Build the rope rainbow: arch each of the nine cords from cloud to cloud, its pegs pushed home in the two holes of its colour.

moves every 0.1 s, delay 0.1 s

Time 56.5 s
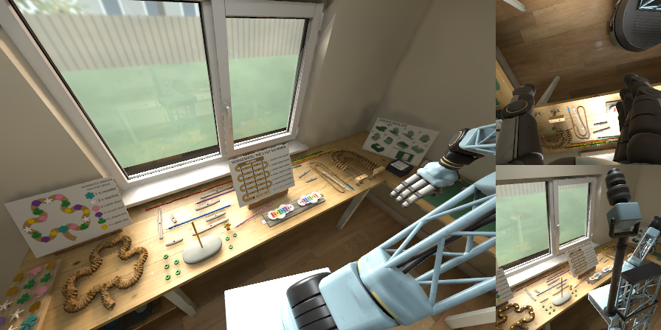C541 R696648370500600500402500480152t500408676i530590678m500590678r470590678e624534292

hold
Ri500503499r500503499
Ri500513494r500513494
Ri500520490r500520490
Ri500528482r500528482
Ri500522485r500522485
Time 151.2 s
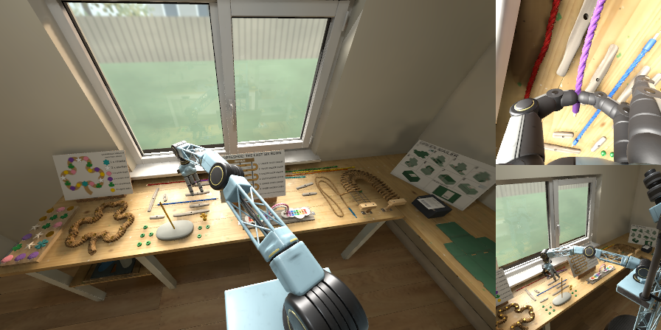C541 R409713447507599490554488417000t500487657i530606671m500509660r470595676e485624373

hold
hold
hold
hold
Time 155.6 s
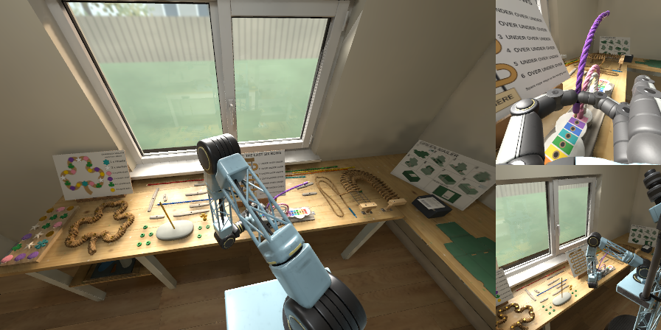C541 R534702388578504562562501421000t500487658i530606671m500509661r470595676e483585360

hold
hold
hold
hold
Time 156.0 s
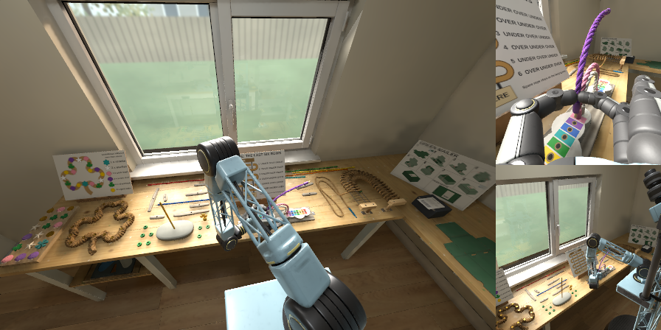C541 R535704388578503562562500422000t500487658i530606671m500509661r470595676e482587361

R497504499499499500500
R495507498498499499500
R497508499
R501506501
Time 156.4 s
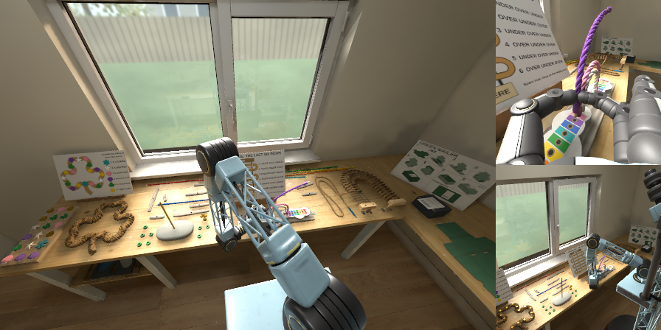C541 R534706387578504563563499422000t500487658i530606671m500509661r470595676e481589361

R503505503
R503504503
R503504502
R503503501
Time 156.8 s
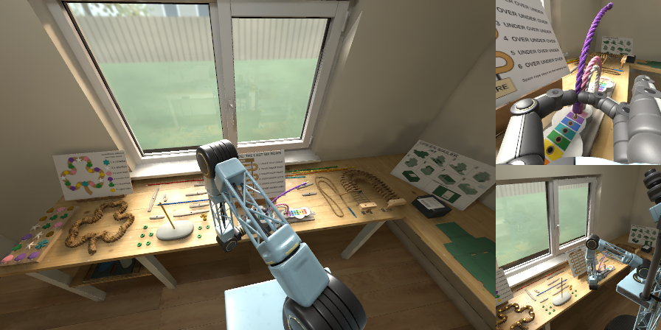C541 R534708388578503563563498422000t500487658i530606671m500509661r470595676e481591362

R502503501
R502502501
R501503500
R500504499
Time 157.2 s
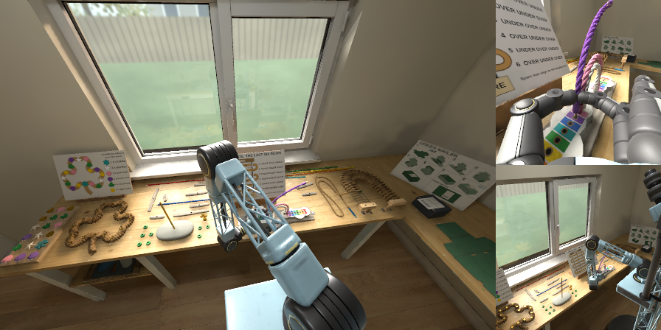C541 R535709389578503563563498422000t500487658i530606671m500509661r470595676e481592362

hold
hold
hold
hold
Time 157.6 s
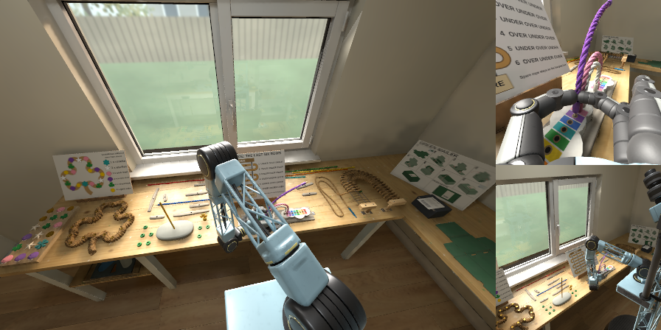C541 R535710389578503563563498422000t500487658i530606671m500509661r470595676e480593362

hold
hold
hold
hold
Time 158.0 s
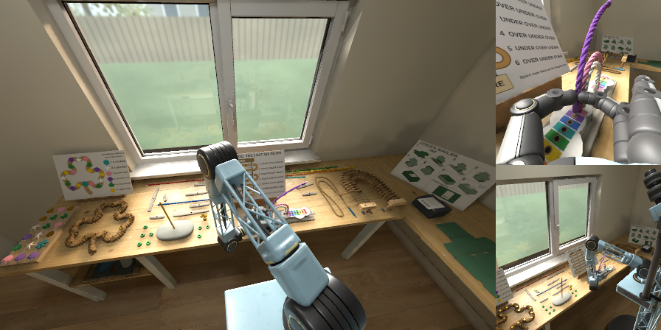C541 R535710389578503563563498422000t500487658i530606671m500509661r470595676e480593362

hold
hold
hold
R499501500500500501500
R498502499
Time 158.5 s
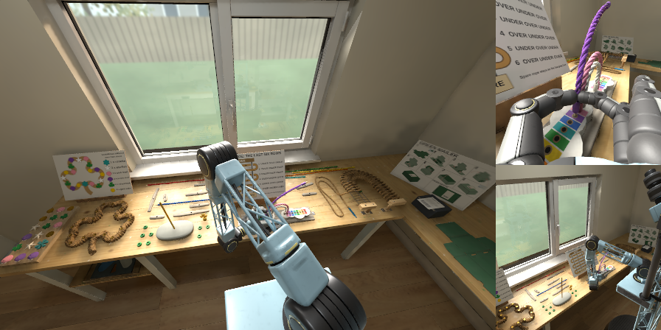C541 R535710389578504563563498422000t500487658i530606671m500509661r470595676e480593362

R498503498499500501500
R497504498499500501500
R497506499499500502500
R497507499
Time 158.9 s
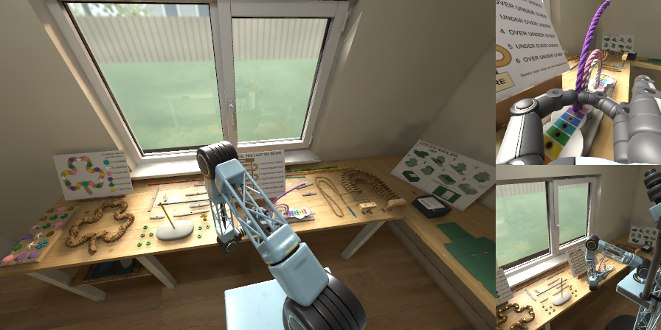C541 R534711388578506563563499422000t500487658i530606671m500509661r470595676e480593362

R499508499m500474482
R499509500t500514491m500477485r500501500
R499508500t500512493i500503498m500481488r500503499
R500506500t500510494i500505497m500484490r500505497
